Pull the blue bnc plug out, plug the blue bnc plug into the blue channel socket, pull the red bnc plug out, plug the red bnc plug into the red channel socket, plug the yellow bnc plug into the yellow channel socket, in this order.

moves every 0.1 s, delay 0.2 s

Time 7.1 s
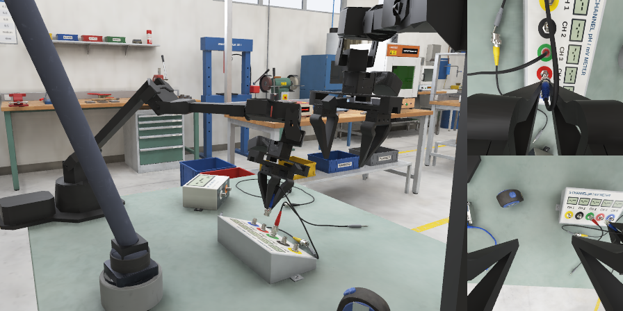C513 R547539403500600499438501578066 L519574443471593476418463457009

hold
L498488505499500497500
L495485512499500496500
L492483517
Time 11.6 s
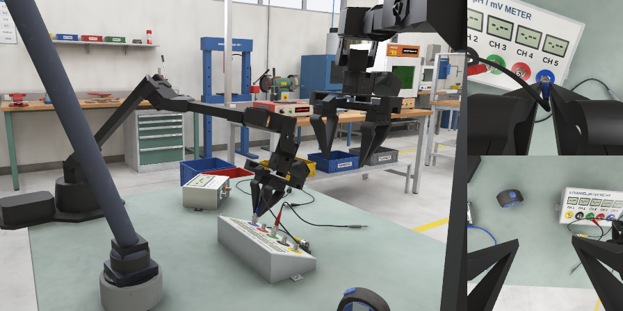C513 R547539403500600499438501578066 L514580449465591477435494576009

hold
hold
hold
L506481506499499496500
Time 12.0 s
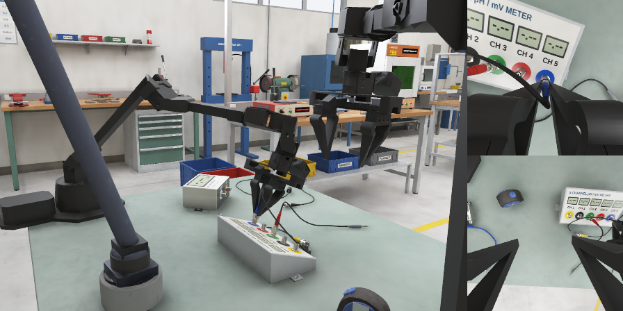C513 R547539403500600499438501578066 L514580449465591478435494576009

L503487501499499497510
L502488499499500497509
hold
hold
hold
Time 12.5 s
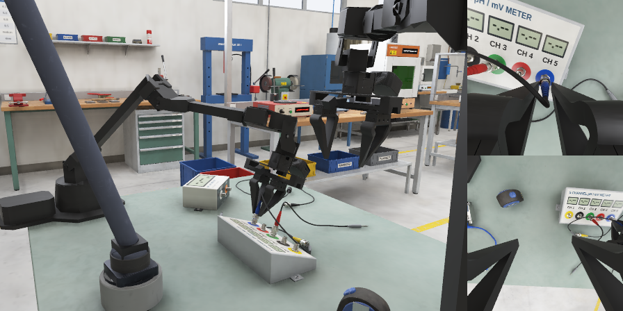C513 R547539403500600499438501578066 L514580450465591478435494576018

hold
R500493501502500500460 L505478500499499495500
R500493501502500500460 L507468501498499494500
R500493501502500500460 L510457503498498492500
L513446506497498490500
L515437509497497489500
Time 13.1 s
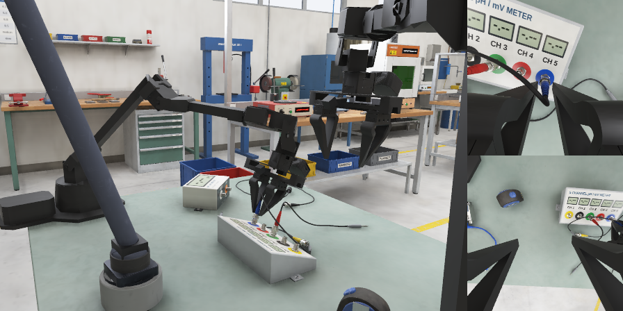C513 R547539403500600498438501578066 L515578450466591477434494575018

R499495503502499501500 L513434513497498488500
R494501515502494503460 L503440518497498489500
R487509529502488506500 L490449524
R480517544501482510500 L474459531
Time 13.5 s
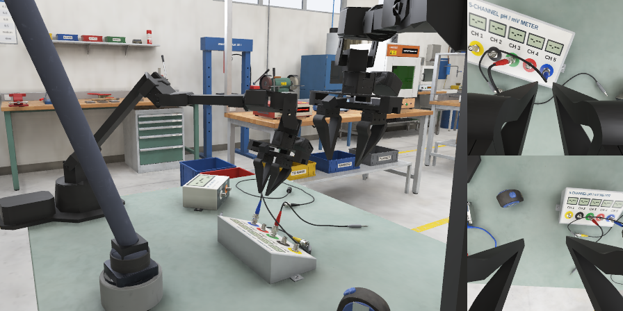C513 R546540405499600498435500576038 L518564454473593475433501574018

R475522552501478512500 L462469536
R472524556501476513500 L455475540499499495500
R471524556501476513500 L453478540
R472522552501478513500 L454480538
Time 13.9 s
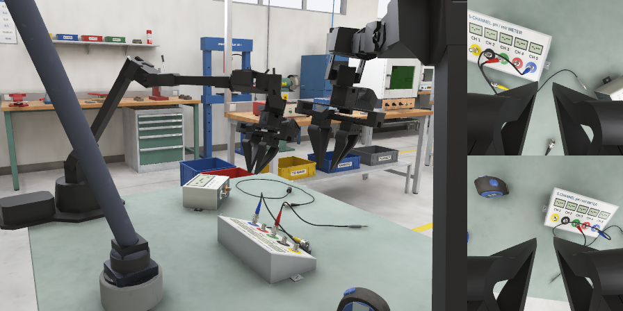C513 R539549421487599495419492558021 L506558465475593473433503574018

R474518547501480512500 L458481535
R479513539501483510500 L465483529
R483508531501487508500 L472485524
R489502520502491505500 L482488515
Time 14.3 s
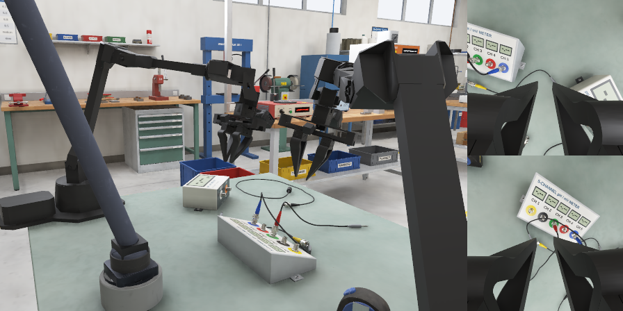C513 R532557435476597490410482539021 L494555476476593473432504573018

R493497511502495503500 L490489508
hold
hold
R494494500504500500500
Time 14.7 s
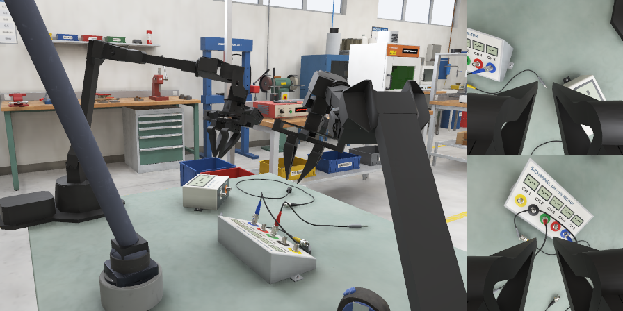C513 R531559439474596488409479535021 L490554479476593473432504573018

R492499498505500498500
R488507496506499497500
R485508495507498496500
R485512495
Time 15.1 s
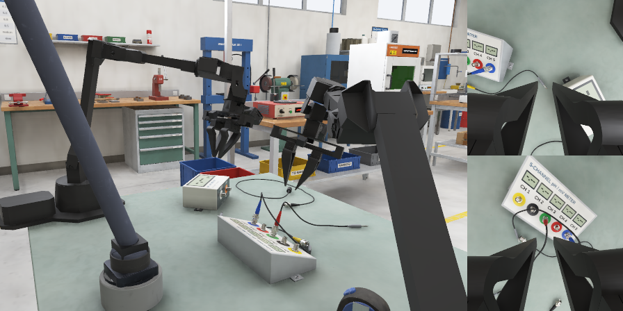C513 R529565438476596489408481535021 L490554479476593473432504573018

R486515495
R489512496
R492508497
R493503498
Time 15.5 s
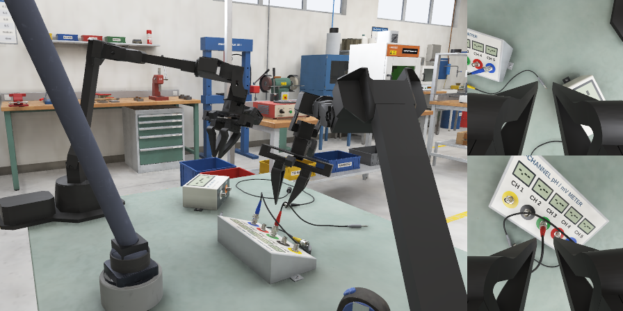C513 R525575436478597489407483534021 L490554479476593473432504573018

R494499499
R494495500
R495492500
R496488501504499501500
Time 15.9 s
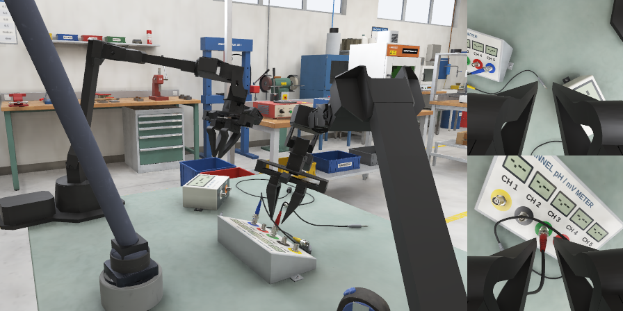C513 R523581435478597489407483534021 L490554479476593473432504573018

R497485502
R498483503
hold
R498483503504499501479
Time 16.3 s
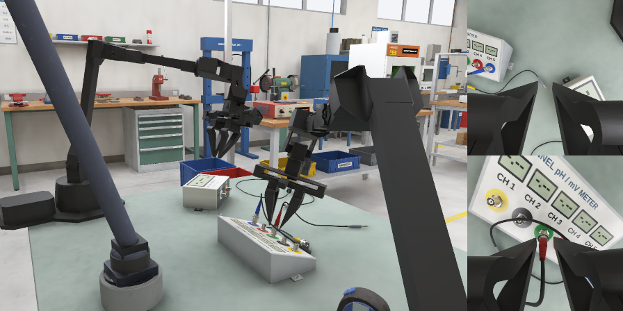C513 R523583434478597489407483533021 L490554479476593473432504573018

hold
hold
hold
hold
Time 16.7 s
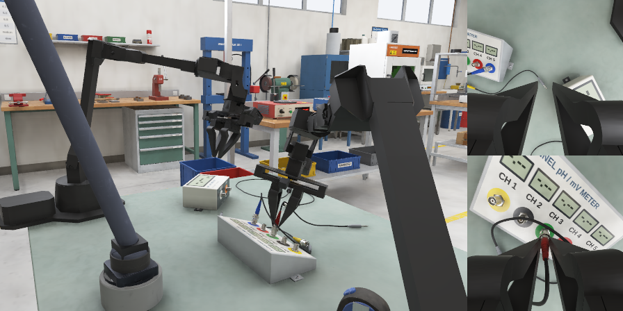C513 R523583434478597489407483533009 L490554479476593473432504573018

hold
R504480506506498501500
R511476509507498501500
R514473510507499501500
R516470511507502501500
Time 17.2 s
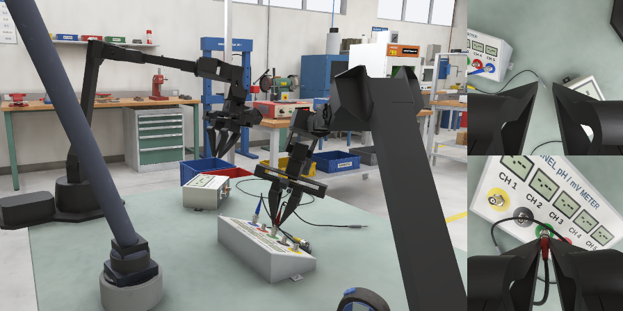C513 R523583434478597489407482531009 L490554479476593473432504573018

R513469510505503501500
R509470508504504500500
R505473507
R499476505503502500500
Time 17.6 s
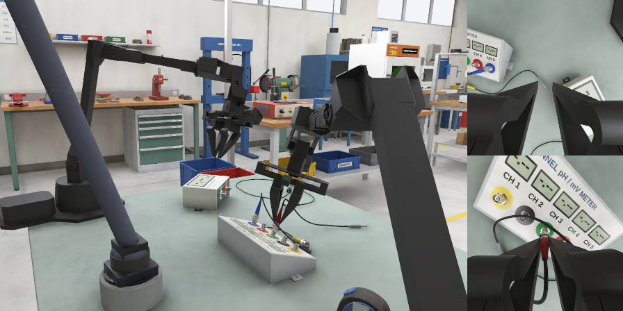C513 R525580435478597490407482533009 L490554479476593473432504573018

hold
R496480504503500500500
hold
hold
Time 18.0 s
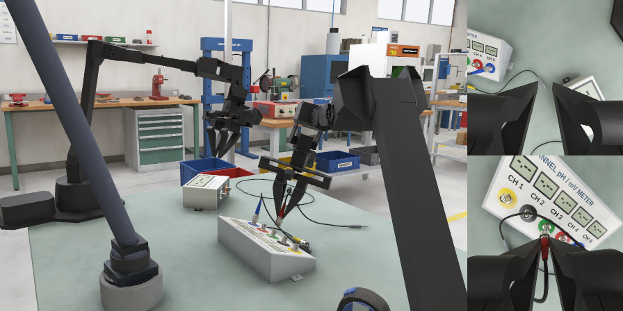C513 R525578435478597489407483533009 L490554479476593473432504573018

hold
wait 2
R493488510503500501500
R488490515
R484493519502500501500
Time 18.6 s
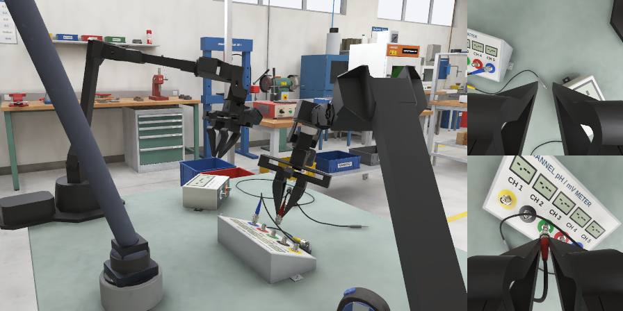C513 R525577436478597490408483534009 L490554479476593473432504573018

R482494518
R484494516
R487494514
R491496510
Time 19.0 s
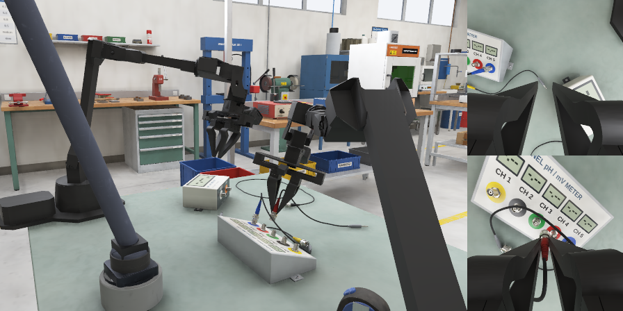C513 R521577441478597490408483534009 L490554479476593473432504573018

R494497506
hold
hold
hold
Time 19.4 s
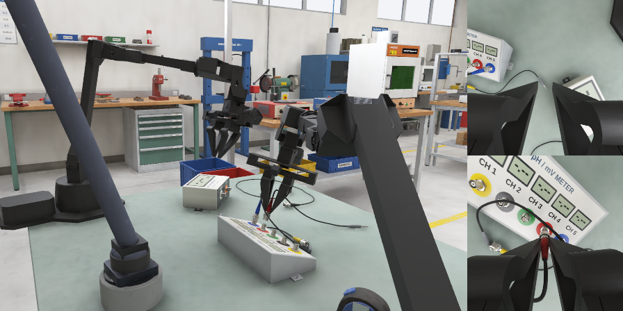C513 R519579442478597490408483534009 L490554479476593473432504573018

R497493503503499501500
R496494503
R496498502
R496502501
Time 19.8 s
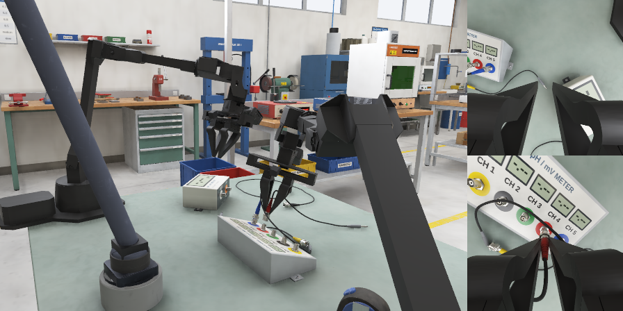C513 R519579443478597490408482534009 L490554479476593473432504573018

R497502501
R497498501
hold
hold
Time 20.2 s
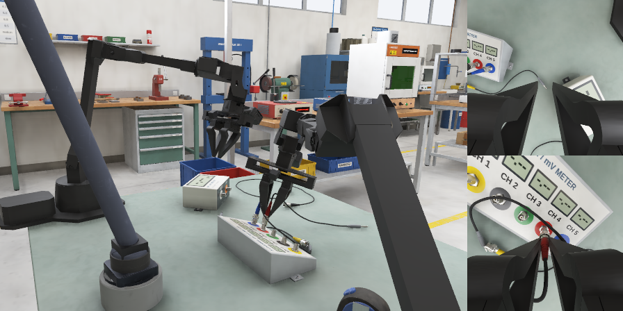C513 R519581443478597491407482533009 L490554479476593473432504573018

hold
hold
hold
R496487499503499500500
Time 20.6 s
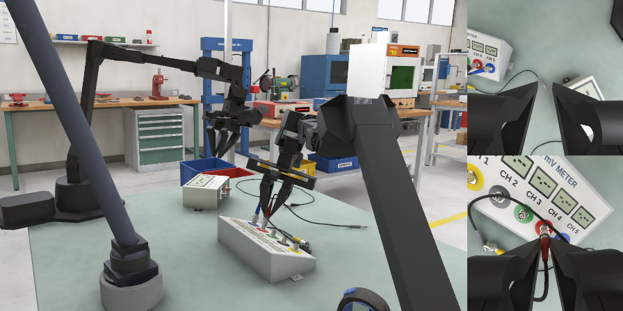C513 R519581443477597491408482534009 L490554479476593473432504573018

R496481499505499499500
R495480498
R494481499505499499500
R494485501
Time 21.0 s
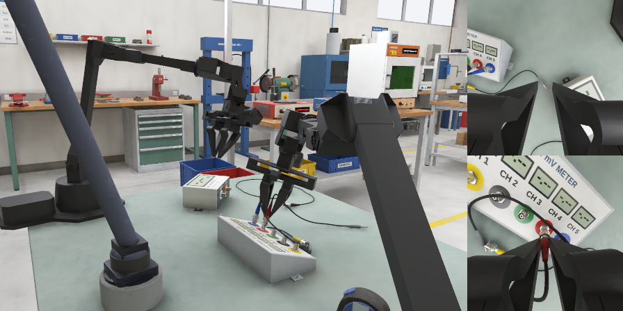C513 R519581443478597492408482534009 L490554479476593473432504573018

R496487502
R496488502
hold
hold
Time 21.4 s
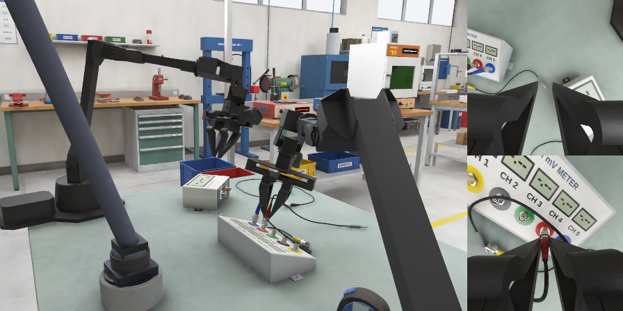C513 R519581442479597493407483533009 L490554479476593473432504573018

R494490501503499500500
R491495500502498500500
R481502494499496500500
R470509489497494500500
R463514485496492500500
R458517482495491500500
R458517481
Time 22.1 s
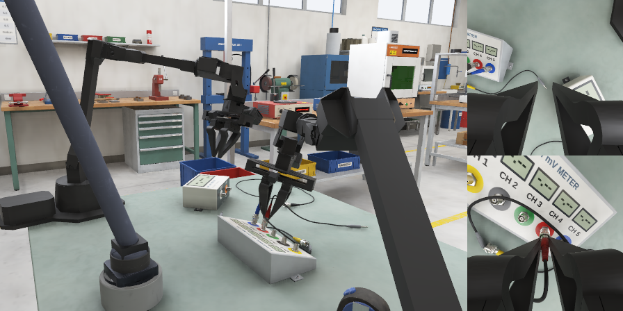C513 R519582442479598493407483533009 L490554479476593473432504573018

R458515482
hold
hold
R465511486491511498500
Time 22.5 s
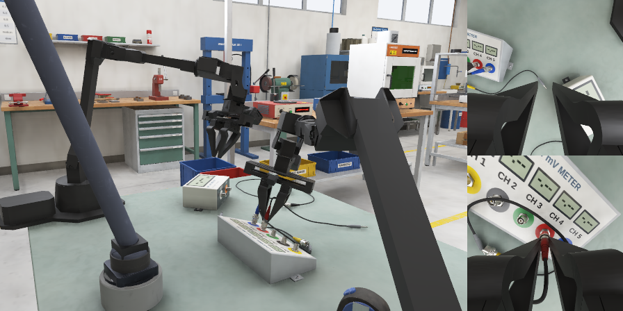C513 R518583442480598492407483533009 L490554479476593473432504573018

R470510488486530495500
R474508490483546493500
R477505491483551492500
R480503493485552491500
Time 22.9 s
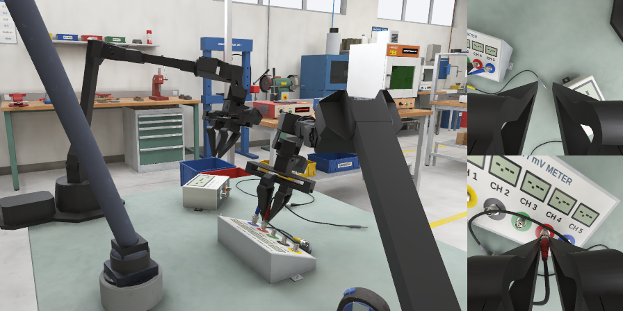C513 R519583442481598490422491563009 L490554479476593473432504573018

R484500495486553491500
R488497497487553491500
R493493500489551492500
R501486504494536495500
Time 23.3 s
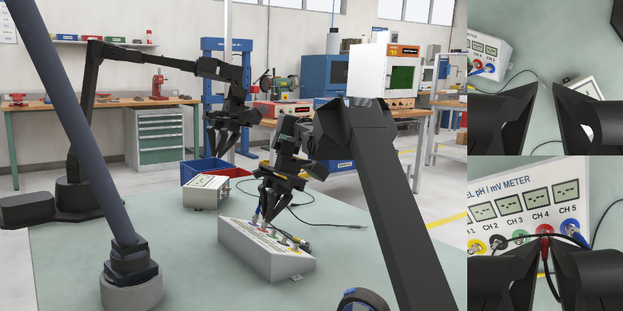C513 R519583441482597485486513598009 L490554479476593473432504573018

R508478508501519498500
R514474511505507500500
R518471512507504501500
R519470513
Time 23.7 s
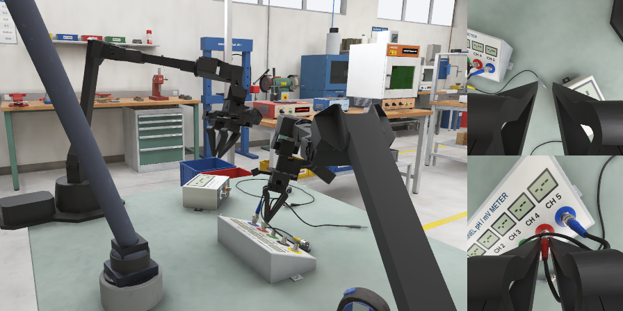C513 R519583440482597483508519598009 L490554479476593473432504573018

hold
hold
hold
hold
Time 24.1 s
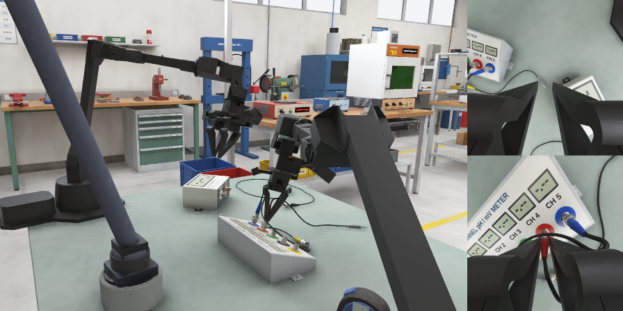C513 R519582441482597482508519598010 L490554479476593473432504573018

R519473512
hold
hold
hold
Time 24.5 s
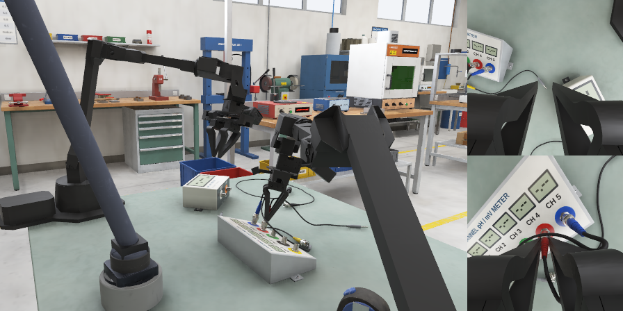C513 R519582441482597483508519598009 L490554479476593473432504573018

R510479508506503501500
R502484505504501501510
R500485504504500501509
hold
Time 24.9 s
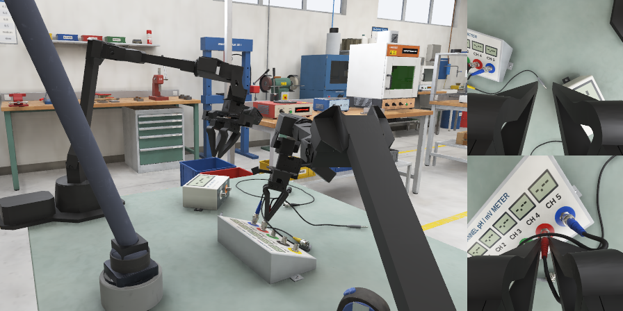C513 R519582441482597483508519598011 L490554479476593473432504573018

hold
hold
hold
hold
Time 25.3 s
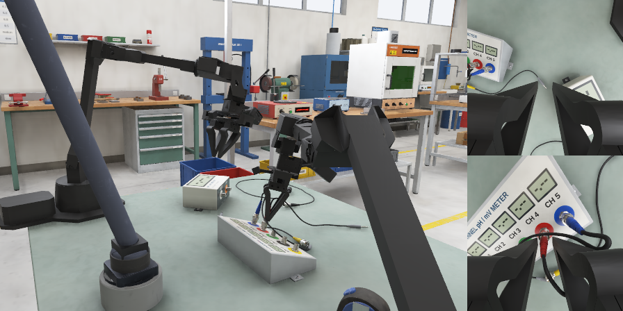C513 R519582441482597483508519598018 L490554479476593473432504573018

hold
hold
hold
hold
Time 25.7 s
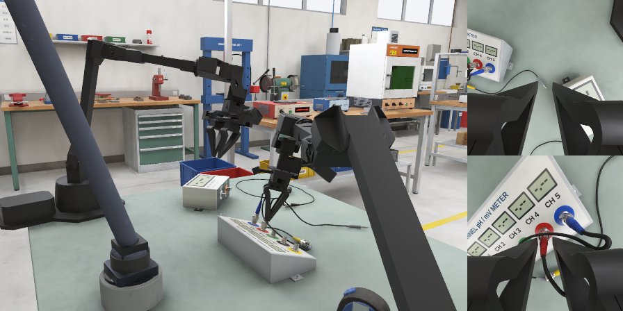C513 R519582441482597483508519598018 L490554479476593473432504573018

hold
hold
hold
hold
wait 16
